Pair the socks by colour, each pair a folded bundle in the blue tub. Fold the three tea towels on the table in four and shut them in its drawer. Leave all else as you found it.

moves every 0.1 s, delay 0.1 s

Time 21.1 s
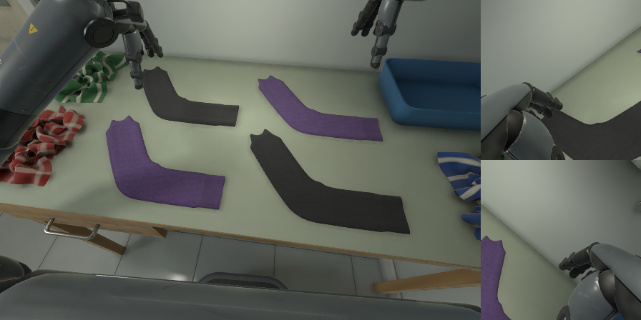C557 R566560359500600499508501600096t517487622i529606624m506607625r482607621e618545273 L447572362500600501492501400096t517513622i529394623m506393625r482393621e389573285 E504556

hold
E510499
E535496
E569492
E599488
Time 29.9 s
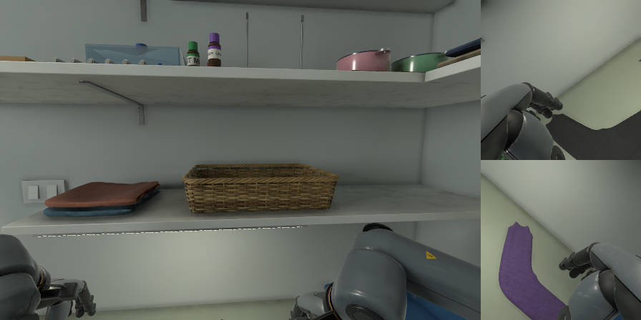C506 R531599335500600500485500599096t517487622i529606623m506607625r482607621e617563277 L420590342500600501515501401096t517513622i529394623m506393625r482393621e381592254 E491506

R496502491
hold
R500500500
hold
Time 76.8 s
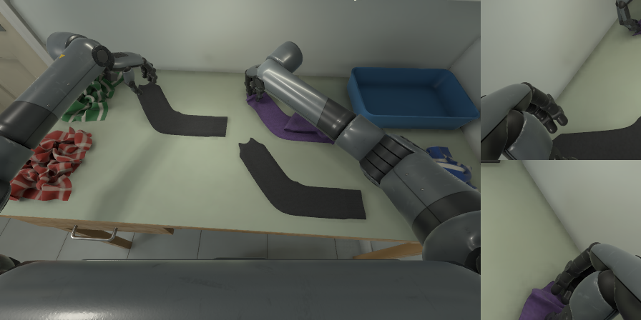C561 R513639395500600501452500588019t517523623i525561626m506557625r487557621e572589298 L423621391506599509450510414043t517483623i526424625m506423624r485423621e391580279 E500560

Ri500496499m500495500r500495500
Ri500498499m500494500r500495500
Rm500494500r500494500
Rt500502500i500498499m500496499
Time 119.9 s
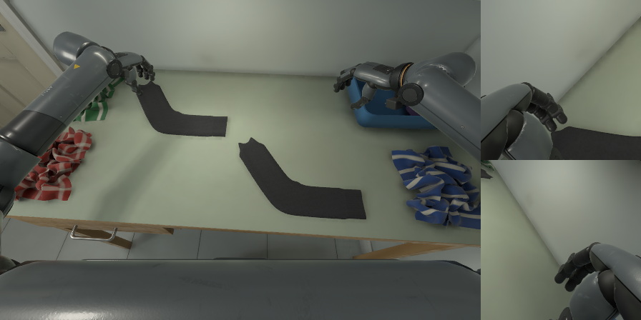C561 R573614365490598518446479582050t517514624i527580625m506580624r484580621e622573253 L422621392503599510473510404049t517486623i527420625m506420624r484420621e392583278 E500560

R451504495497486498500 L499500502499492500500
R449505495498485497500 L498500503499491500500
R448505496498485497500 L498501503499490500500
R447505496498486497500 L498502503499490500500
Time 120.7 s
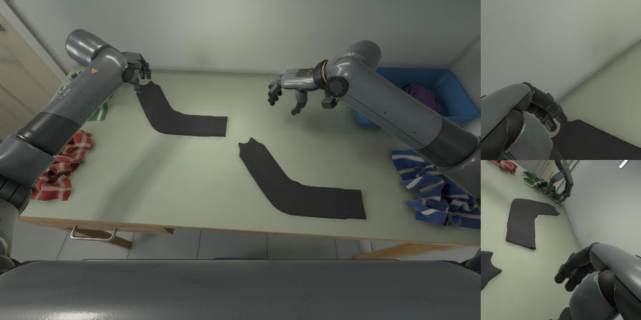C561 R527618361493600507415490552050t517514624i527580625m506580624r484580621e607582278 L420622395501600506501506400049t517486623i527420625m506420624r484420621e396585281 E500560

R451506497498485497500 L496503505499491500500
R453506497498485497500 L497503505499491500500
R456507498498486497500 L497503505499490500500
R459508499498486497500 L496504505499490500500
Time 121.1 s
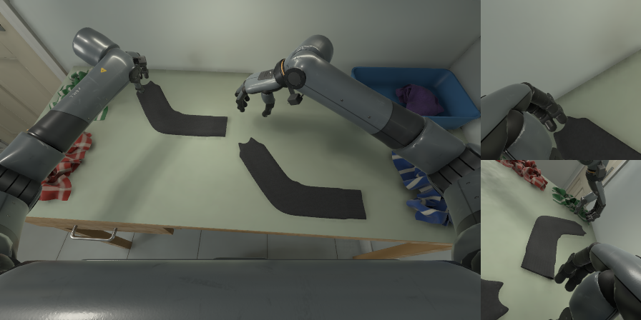C561 R506621360497600503405496532050t517514624i527580625m506580624r484580621e593583291 L418624397500600505515504401049t517486623i527420625m506420624r484420621e399586283 E500560

R464508499499487497500 L496504506499490501500
R468509500499488498500 L496505506498490501500
R472512500499491499500 L497508506498490500500
R475514500500493500500 L496511507499490500500
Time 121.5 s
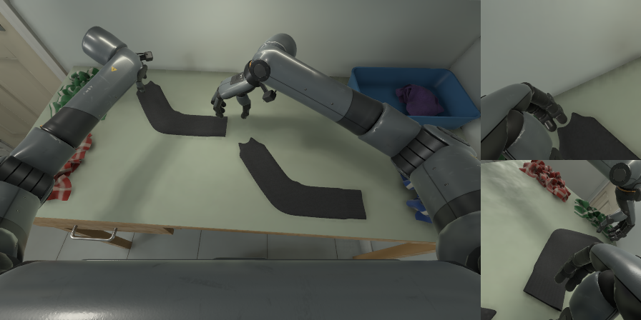C561 R492626360500600500401500515050t517514624i527580625m506580624r484580621e580582299 L416626399500600502530502405049t517486623i527420625m506420624r484420621e403587287 E500560

R478517500501493500500 L496515507499490500500
R480517500501493500500 L496516508499491500500
R486514500500495500500 L496513506499493500500
R493509500 L498508504499495500500
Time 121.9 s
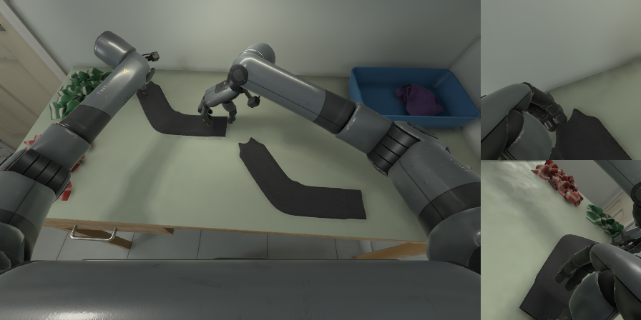C561 R483633360501600500400501505050t517514624i527580625m506580624r484580621e572584301 L415633402500600500543500410049t517486623i527420625m506420624r484420621e409588291 E500560

R498503499500499501500
R500500499
R500500500
L499500500
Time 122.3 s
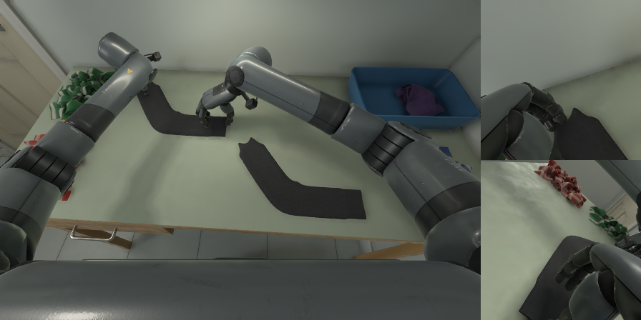C561 R483634361500600500400500504050t517514624i527580625m506580624r484580621e571584302 L414634403500600500545500410049t517486623i527420625m506420624r484420621e410587292 E500560

L499501500
R500502500 L500502500
R500505499 L501504500
R500509499 L501508500
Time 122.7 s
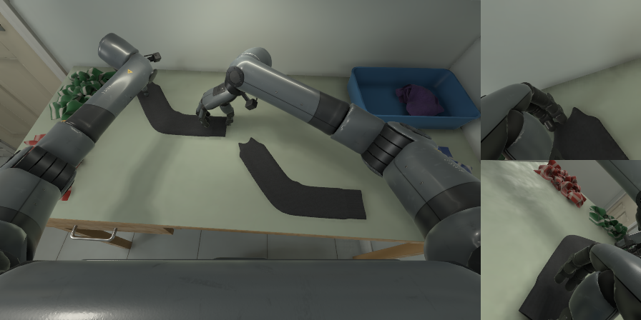C561 R483635360500600500400500504050t517514624i527580625m506580624r484580621e571584301 L414635403500600500545500410049t517486623i527420625m506420624r484420621e410588291 E500560

R500513499 L501511500
R500511500 L501510501
R500507500 L501506501
L501505500
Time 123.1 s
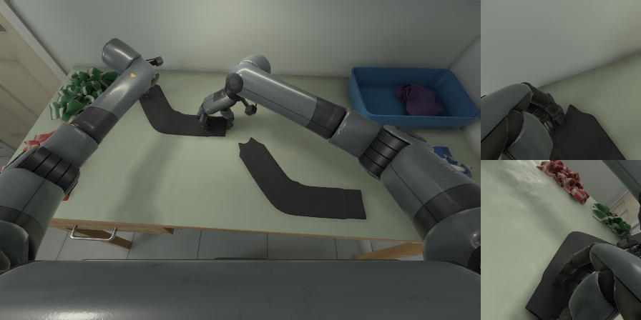C560 R482639361499600500400499504050t517514624i527580625m506580624r484580621e570586301 L414637404500600500545500411049t517487623i526421625m506421624r484420621e411588292 E500560

L501505500
hold
Li500498500m500499500
Lm500498501
Rt500504500i500496500m500497500r500496500 Lt500495500i500503500m500503500r500504500
Rt500505500i500495500m500496500r500495500 Li500505500m500504500r500505500
Rt500505500m500495500r500495500 Lt500495500m500505500
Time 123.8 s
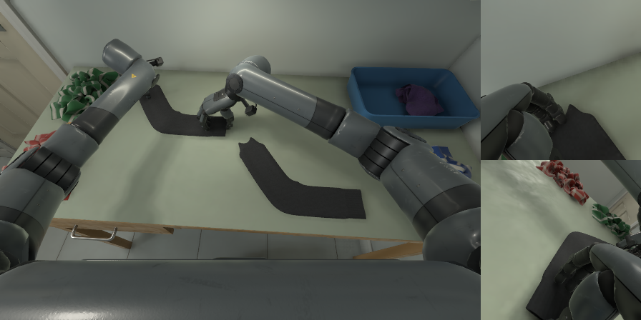C560 R482639360499600501400499504045t517516624i526578625m506578624r485577621e570586301 L414637404499600500545501411047t517485623i526422625m506422624r485423621e411588292 E500560

Rt500504500i500495500m500496500r500495500 Lt500495500i500505500r500505500
Rt500504500m500495500r500495500 Lm500505500r500505500
Rt500504500i500495500r500495500 Li500505500r500505500
Rt500504500i500495500m500496500r500495500 Lt501495500m500505500r500505500
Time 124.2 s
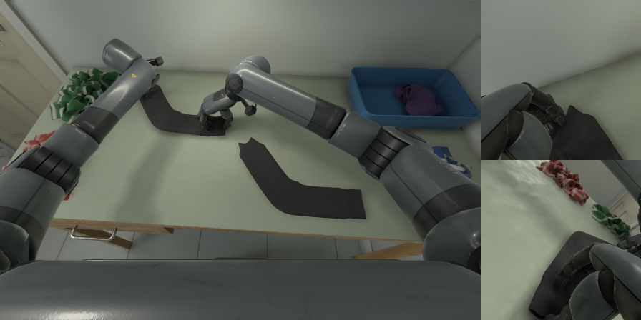C560 R482639360499600500400499504037t517521624i526577625m506573624r485571621e570586301 L414637404500600500545501411042t516483624i526423625m506426624r485429621e411588292 E500560

R502503501t500504500i499495500m500495500r500495500 Li500505500m500505500r500505500
Rt500504500i499494500r500495500 L501505499t500495500i500501500m500505500r500505500
Rt500504500i500499500m500495500r500495500 Lt500494500m500505500r500505500
Rt500504500m500495500r500495500 Lm500505500r500505500
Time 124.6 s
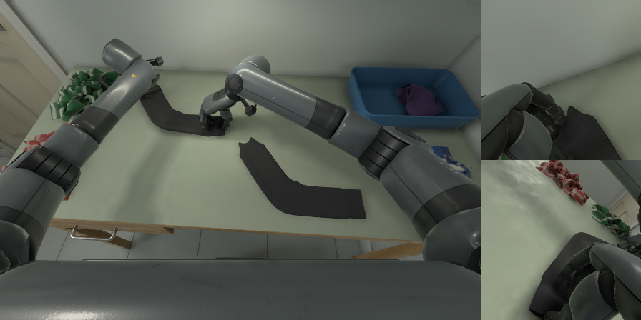C560 R482639360499600500400499504030t517525624i526576625m506568624r486565621e570586301 L415637404500600500545501411038t516481624i526424625m506430625r486435621e411588292 E500560

Rt500504500m500495500r500495500 Lt501494500m500505500r500505500
Rt500504500m500495500r500495500 Lt501494500m500503500r500505500
Rt500504500m500495500r500494500 Lt501493500m500501500r500505500
Rt500504500m500495500r500494500 Lt500493499m500501499r500505500
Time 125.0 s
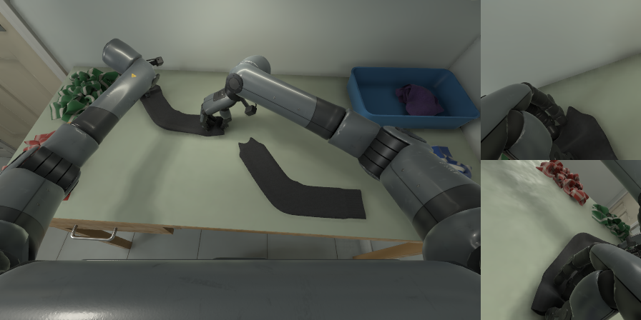C560 R482639360499600500400499504023t517530624i526577625m506563625r486559621e570586301 L414637404499600500545501410034t516478624i526424625m506431625r486441621e411588292 E500560

Rt500504500m500495500r501494500 Lt501490498i500505499m500504499r499494500
Rt499504500m500494500r501494500 Lt502480495i499511498m500508498
Rt499504500m500494500r501494500 Lt503471491i499516497m500511497
Rt500505500m500496500r501494499 Lt503475491i499515497m500510497r500498500
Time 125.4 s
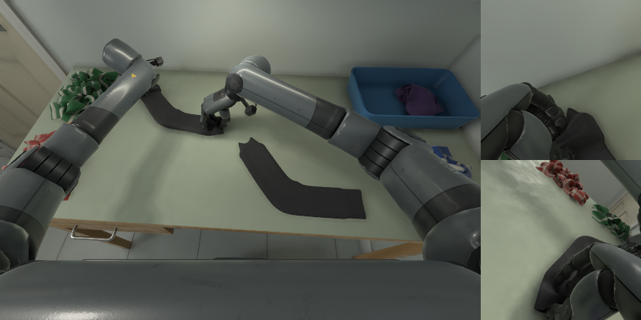C560 R482639360499600501400499504016t517534624i526576625m506558625r487551621e570586301 L415638404500600500545500410010t518461620i525433623m506436624r486436621e411588292 E500560

Rt500505500m500500499 Lt502484493i499511497m500508497r500502500
Rt500505500 Lt501492497i499509498m500506499r500504500
Rt500505500 Li499509498m500506499
Rt500505500 Lt501492497m500506499r500503500
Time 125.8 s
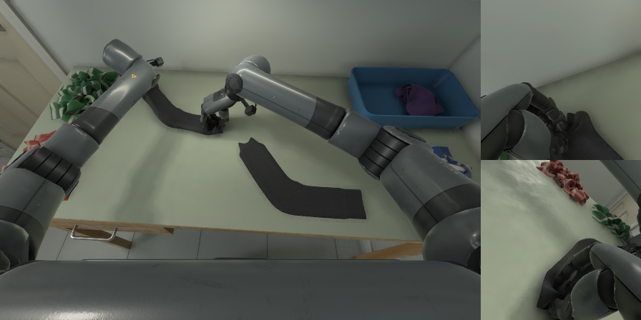C560 R482639360499600501400499504011t517540624i526576625m506559625r487548621e570586301 L414638404500600500545500410000t519451617i525437623m506441623r486439621e411589292 E500560

Rt500506500 Lt501491496i499511497m500507498r500503500
Rt500505499i500498499r499507501 Lt501490496m500507498r500503500
Rt502513494i499491498m500495498r499513500 Li499512496r500503500
Rt503523489i499484497m500491497r499511500 Lt501489495m500508497
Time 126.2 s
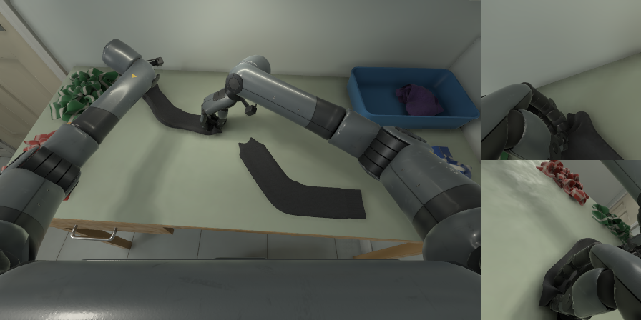C560 R482639360499600500400499504005t517546623i526574624m506559625r487554621e570586301 L414638404500600500545500410000t519451618i525438624m506442624r486442621e411588292 E500560

Rt504526486i499483496m500490496 Li499512496r500502500
Rt503522488
Rt503521489i499492498 L501503499t501489495
Li499513496m500508497
Lt501488495
L500502499r500501500
Rm500489496 Lt502487494i499514495m500509496
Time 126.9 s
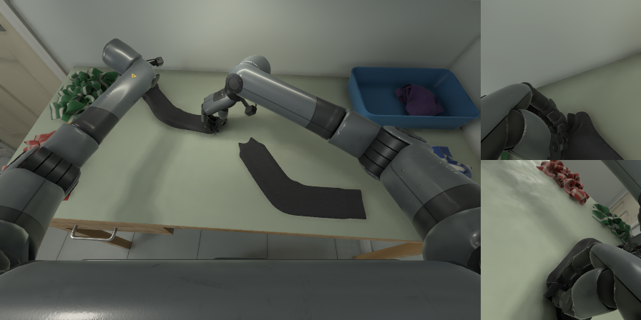C561 R482639360499600501400499504000t518550621i525566623m506560625r486560621e570586301 L415637403500600500544500410000t519450619i525438624m506443624r487445621e411588292 E500560

Lr500502500
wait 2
R501498500500500500500 L501498499500500500500
R502491500500500501500 L502492497501500500500
R502480498500500504500 L505483493503500501500e488500491
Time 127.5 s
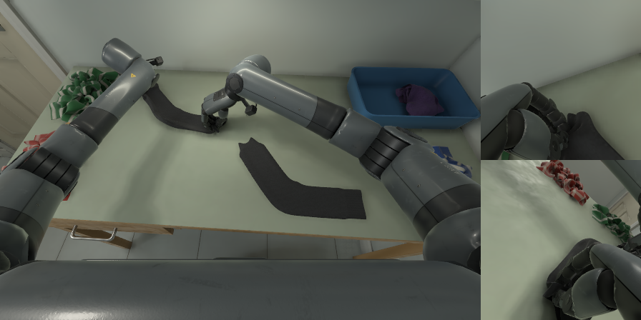C561 R483637360499600501400499504000t518550621i525566623m506560625r486560621e571586300 L415636402500600501544501410000t519450619i525438624m506445624r487446621e410589290 E500560

R502471494500500506500 L508474489505500502500m500508497
R504469491500500507500 L512472485506500503500
R508473489500500507500e521498493 L516475483506500503500
R516476486500500508500 L523477481506500503500t502486493
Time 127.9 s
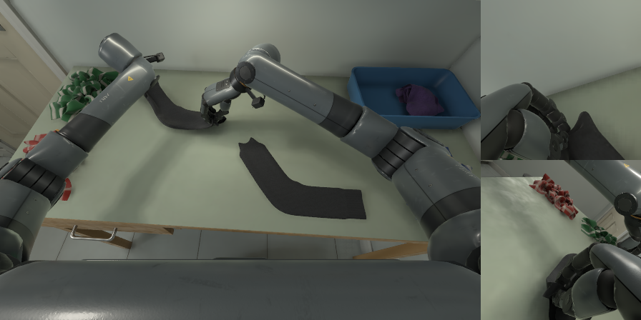C561 R484625357489599501401489504000t518551621i525566623m506560625r486560621e579585298 L420625397496599510544511411000t519450619i525438624m506445624r487446621e404590285 E500560

R525477482500500508500 L529477479506500504500i499515495
R534479477500500508500 L535478475507500504500r500501500
R540481474500500508500 L539480473507500504500m500508496
R542486473499499508500 L541485473507500504500e504509493
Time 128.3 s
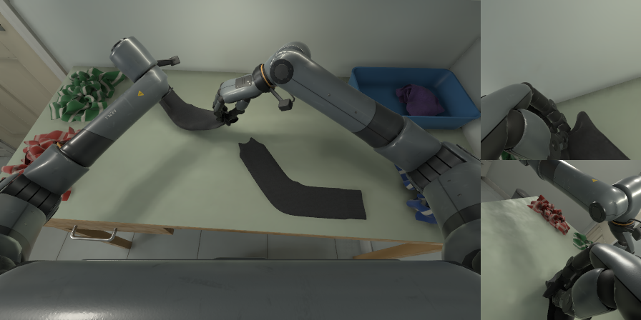C561 R497615348477597503403477504000t518551621i525566623m506560625r486560621e595586287 L434615387490597520543523413000t518450619i525439625m506446624r487447621e403594280 E500560

R541491474499499507500 L540490474506500503500e506508496
R538496476499500504500 L538496475t502485493i499515494e509509498
R535499477 L536499477499500500500e513509502
R534500477 L535500477497500499500m500508496e515508504
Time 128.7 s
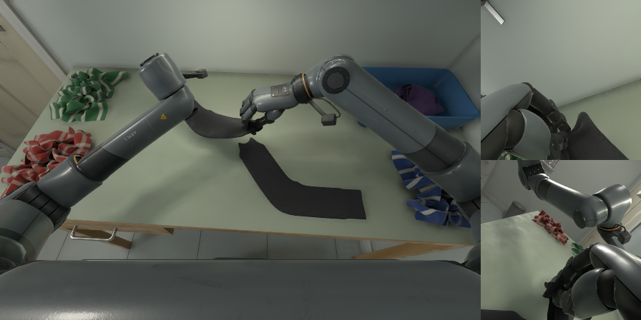C561 R514612337470595502405470504000t518551621i525566623m506560625r486560621e609585272 L450613376488596525543528414000t518448619i525442623m506447624r487447621e407598279 E500560

R534501477499499499500 L535500477496500498500r500501500
R535502477499499498500 L536500477495500498500
R535502477499500498500 L536500477495500498500
R535502477499500498500 L536501477495501498500
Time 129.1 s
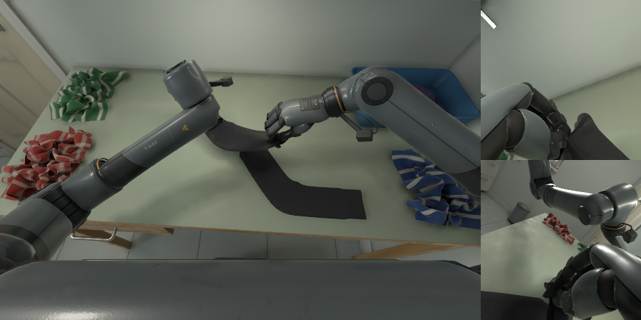C561 R530613325472596502404472504000t518551621i525566623m506560625r486560621e618579257 L468613364491598519544521413000t518448619i525441624m506447624r487448621e415602280 E500560

R536502477500500498500 L535501477495500498500
R537503477500500498500 L535502477495500497500e522505506
R537504476499500498500 L536502477495500497500e522504506
R537504476499499498500 L536503477495500498500
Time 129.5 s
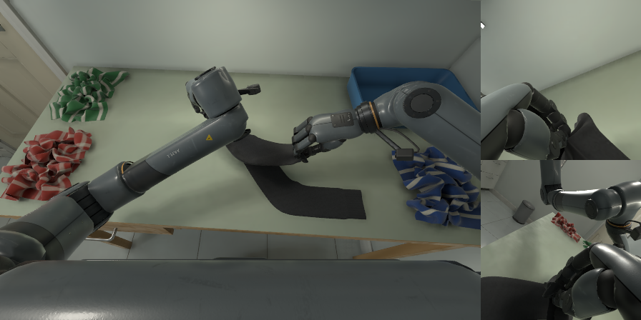C561 R544614316475597502403474504000t518551621i525566623m506560625r486560621e624571241 L481614355494599512544514411000t518448619i525441624m506447624r487448621e424604282 E500560

R538505477499499498500 L537504477495500498500
R539506477499500498500 L537505476495500498500
R539507476499500498500 L537506476495500498500e534510493
R539508475499500498500 L538507477495500497500e546518478
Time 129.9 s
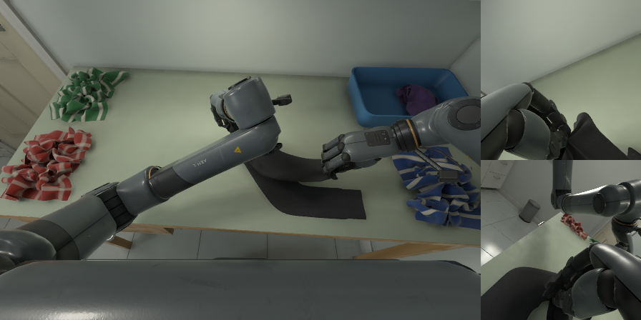C561 R560616305477597502403477504000t518551621i525566623m506560625r486560621e624567224 L497616344497600505545506411000t518448619i525441624m506447624r487448621e438608282 E500560

R539508477500500498500 L537507477496501497500e550518471
R530507482 L528505482497500499500e536510478
R519505489499500499500 L516504490498500499500e520504488
R509503496 L506503496
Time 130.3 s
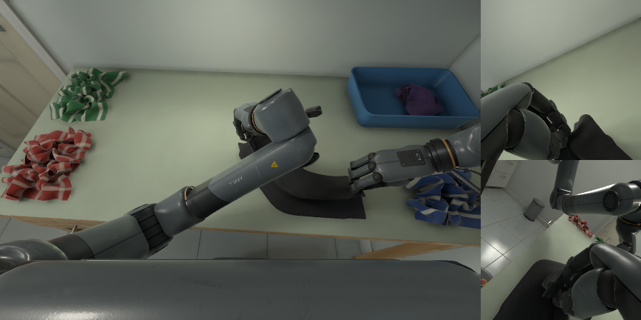C560 R573619297478598502402478504000t518551621i525566623m506560625r486560621e621566214 L509618337500600500545500411000t518448619i525441624m506447624r487448621e453613273 E500560

hold
L500500500
hold
hold
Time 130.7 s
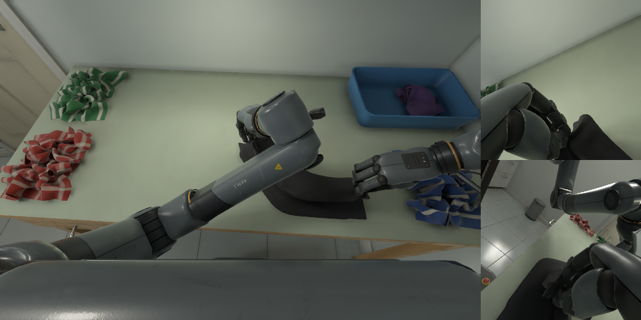C561 R574619297479598501402479504000t518551621i525566623m506560625r486560621e622566213 L510619336500600500545500410000t518448619i525441624m506447624r487448621e454613272 E500560

hold
R500502500500500499500 L500502500
R500505499500500498500 L500505500500501500500
R500511498500500498500 L500511499500502500500
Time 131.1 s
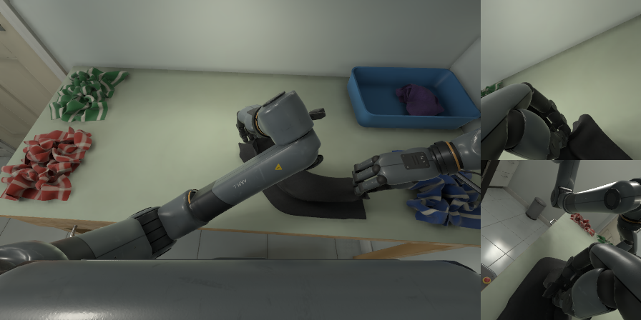C561 R574620296481598501402481504000t518551621i525566623m506560625r486560621e622566213 L510620336501600500544500410000t518448619i525441624m506447624r487448621e454613271 E500560

R500515497500500497500 L499515498500502500500
R500516496500500496500 L499516498500503500500
R500516496500500496500 L500515497500503500500
R499516496500500496500 L499515496500502500500
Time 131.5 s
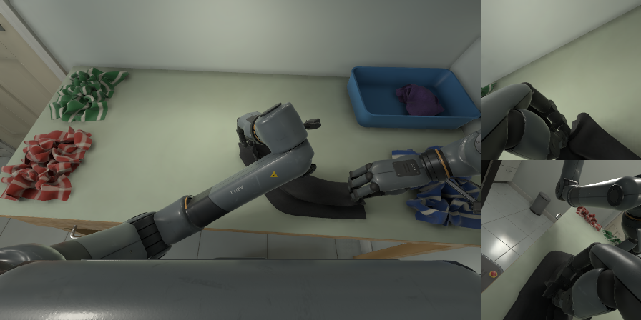C561 R574627295485599501401485504000t518551621i525566623m506560625r486560621e622566213 L510626335500600500540500408000t518448619i525441624m506447624r487448621e451615269 E500560

R499516495500500495500e502493500 L498515495500502500500
R498516494500500495500 L498515494500502500500
R496515494500500495500 L497514494500502500500
R497511496500500496500 L497510495
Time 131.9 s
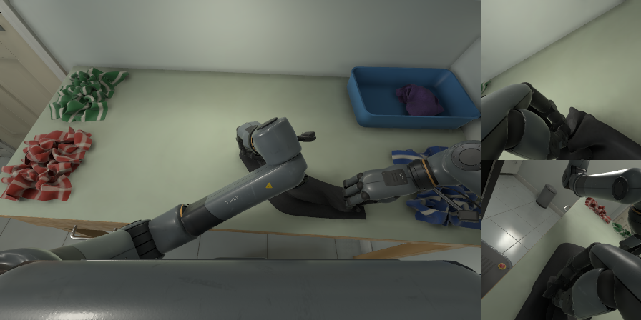C561 R573635292493600500400493504000t518551621i525566623m506559625r486560621e622564213 L509633333500600500537500407000t518448619i525441624m506447624r487448621e447616265 E500560

R498506497 L497506496500501500500
R499503499500500499500
hold
R500500500
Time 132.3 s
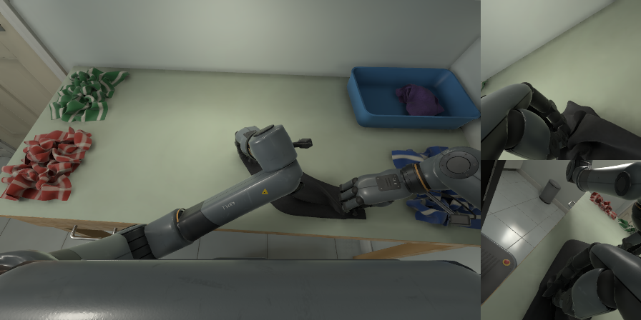C561 R573636292495600500400495504000t518551621i525566623m506559625r486560621e622564214 L509634332500600500537500407000t518448619i525441624m506447624r487448621e446617264 E500560

hold
L500500500
hold
R500499499 L499500499
R498498496 L496498497500502500500
R495496493 L493497494500504500500
R492493488501500501500 L488495489500507500500
